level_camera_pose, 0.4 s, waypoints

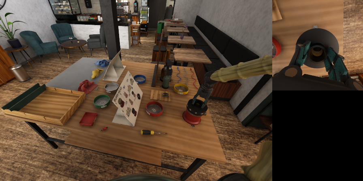R 478 634 605, 0 100 1, 79 0 -62, 55. Base. Head -16 40. Camera 818, 0 64 77, 100 0 0
R620658401500600501579500438055 B500500500 E500500

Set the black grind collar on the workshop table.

R619657401500600500579500439045
